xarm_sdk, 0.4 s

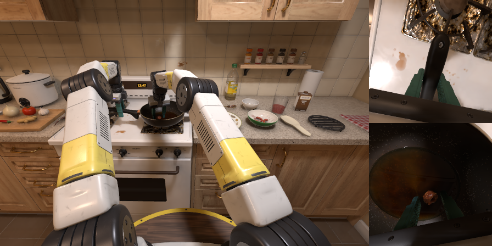R 819 167 54, 32 14 -94, -41 91 0, 45. L 799 374 84, 16 5 -99, 99 5 16, 29. Camera -43 3 516, 86 1 -51, 1 -100 0
right.set_servo_cartesian([819.3, 167.0, 53.8, 180.0, 20.3, -156.0])
right.set_gripper_position(348)
left.set_servo_cartesian([799.0, 373.7, 84.0, 170.9, -2.5, 93.3])
left.set_gripper_position(223)

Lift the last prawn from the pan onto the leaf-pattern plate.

right.set_servo_cartesian([819.3, 166.6, 53.2, 179.5, 20.5, -156.2])
right.set_gripper_position(317)
left.set_servo_cartesian([798.8, 373.6, 84.0, 171.0, -2.5, 93.3])
left.set_gripper_position(193)
